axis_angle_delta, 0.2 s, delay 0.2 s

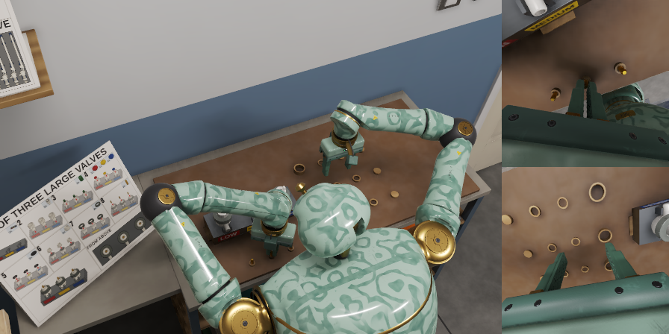R 474 -209 145, 1 1 -100, 3 100 1, 62. L 353 51 46, 0 0 -100, -60 -80 0, 7. Base. Camera -317 419 1348, 58 -26 -78, -40 -91 1

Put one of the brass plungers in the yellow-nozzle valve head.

right position: 0.0 0.0 0.0
left position: 1.4 0.0 3.3; rotation: -0.17 -0.98 -0.11 0.1; gripper: 0.0
base: 0.0 0.0 0.0
